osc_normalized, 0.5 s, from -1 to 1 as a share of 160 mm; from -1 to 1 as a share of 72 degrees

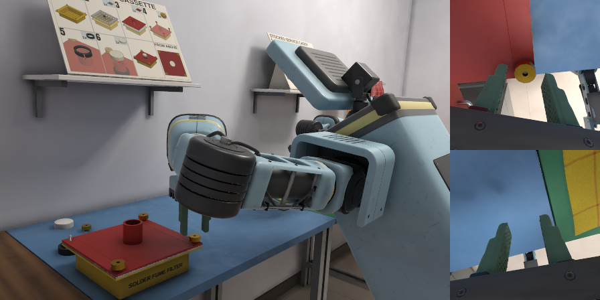R 397 -199 91, 0 -1 -100, -9 -100 1, 35. L 344 387 106, 0 0 -100, -33 -94 0, 42. Base. Camera -242 947 410, 66 -74 -15, -74 -67 4

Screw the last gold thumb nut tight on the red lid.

[0.000, 0.000, 0.000, 0.000, 0.000, 0.000, 0.36, 0.019, -0.001, 0.066, 0.001, 0.000, 0.097, 0.23, 0.000, 0.000, 0.000]
